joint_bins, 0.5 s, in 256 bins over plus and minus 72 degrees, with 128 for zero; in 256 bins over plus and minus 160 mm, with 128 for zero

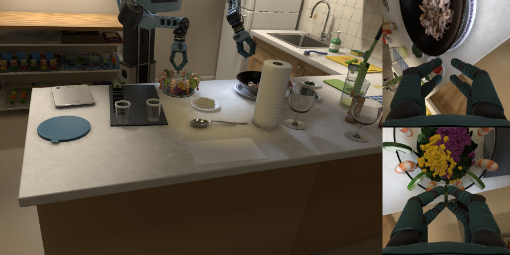R joints 63 31 -99 119 51 -88 -139, 338 -77 1011, 13 -11 -99, -63 -78 0, 3, tips 18 -10 131, 19 9 131, -19 9 131, -19 -10 131. L joints 70 70 -95 118 35 -59 76, 511 309 1074, 57 12 -81, -80 -13 -58, 15, tips 19 16 131, 19 -15 131, -19 -16 131, -19 15 131. Torso joints 914. Base. Camera 1552 -1268 1570, -59 65 -47, 71 70 9

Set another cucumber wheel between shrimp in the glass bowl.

127 128 127 126 126 130 127 0 128 128 128 128 128 128 128 128 128 128 128 128 128 128 128 128 128 128 128 33 128 128 128 128 128 128 128 128 128 128 128 128 128 128 128 128
